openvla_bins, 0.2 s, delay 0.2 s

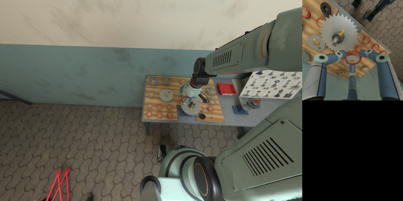R 207 -9 607, -2 47 88, -100 4 -5, 38, tips 0 -27 146, 24 14 147, -24 13 146. Base. Camera 1509, 0 -46 -89

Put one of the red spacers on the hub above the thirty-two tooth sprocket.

140 136 139 128 128 128 42 128 128 128 128 128 128 128 128 128 128 128 128
